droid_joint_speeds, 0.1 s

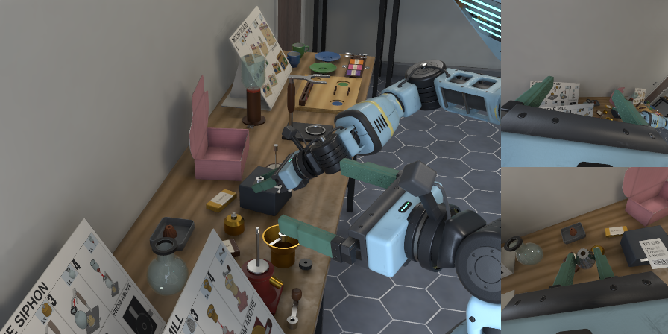R joints 89 52 -100 103 19 -60 -91, 607 -310 989, 81 -16 -56, -18 -98 2, 35. L joints 44 58 30 131 -95 75 23, 381 363 1400, 89 -46 -7, -44 -88 16, 110. Torso joints 505. Base. Camera 308 978 1792, 21 -84 -50, -97 -24 -2

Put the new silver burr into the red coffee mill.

[-0.01, 0.00, 0.00, -0.04, 0.01, 0.04, -0.01, 0.77, 0.02, 0.02, -0.07, 0.00, -0.03, -0.03, 0.02, 0.00, 0.000, -0.013, 0.070, 0.00]
